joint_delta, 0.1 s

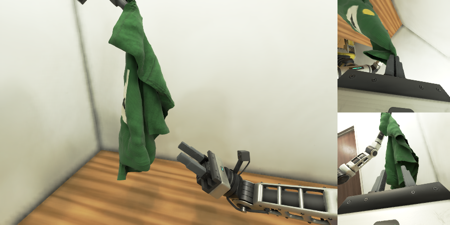R joints 81 23 -115 78 -123 -72 34, 467 48 1070, -5 82 57, 100 8 -2, 41. L joints 132 28 -83 36 -38 107 68, 471 169 1396, 8 -76 -64, 46 -54 70, 2. Torso joints 390. Base. Head 11 21. Camera 131 19 1303, 92 19 -35, 20 -98 0

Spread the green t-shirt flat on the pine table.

R462461514447494447499500 L497482506465506530474499 B500500500
